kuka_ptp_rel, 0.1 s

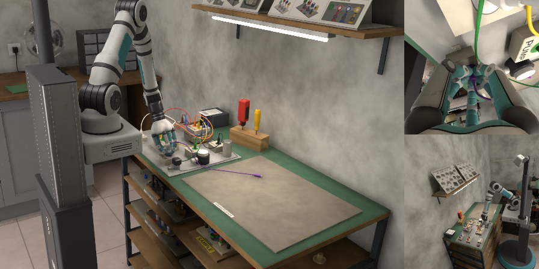R joints -39 37 125 -40 36 147, 400 156 56, 10 -40 -91, 29 -86 41, 5, tips 0 -11 141, 10 0 145, 4 9 144, -5 9 144, -10 -1 145. Torso joints 751. Base. Camera -359 -1290 817, 50 78 -38, 85 -53 2

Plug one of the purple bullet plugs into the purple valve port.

PTP_REL {A1 -0.03, A2 -0.25, A3 0.10, A4 0.16, A5 0.12, A6 -0.16}
GRIP(33.6)
